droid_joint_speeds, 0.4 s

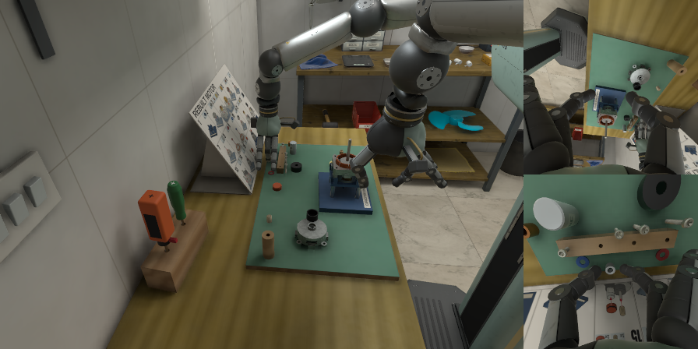R joints 83 6 -118 37 -65 20 32, 677 -151 874, 0 4 -100, -8 100 4, 27, tips 0 -23 145, 23 101 131, 0 21 146, -23 103 129. L joints 122 63 -117 138 -71 11 -3, 382 234 1079, 4 -17 -99, 98 21 0, 45, tips 0 32 145, 23 -102 129, 0 -30 146, -23 -102 129. Torso joints 823. Base. Camera 489 771 1459, 19 -79 -58, -98 -20 -4

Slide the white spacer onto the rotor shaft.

[0.00, 0.00, 0.00, 0.00, 0.00, 0.00, 0.00, 0.90, 0.000, 0.014, 0.000, 0.000, 0.000, 0.000, 0.000, -0.020, 0.000, 0.000, 0.000, 0.000, 0.00, 0.00, 0.00, 0.00, 0.00, 0.00, 0.00, 0.64, 0.000, 0.000, 0.000, 0.000, 0.000, 0.000, 0.000, 0.000, 0.000, 0.000, 0.000, 0.000, 0.000, 0.000, 0.000, 0.000]
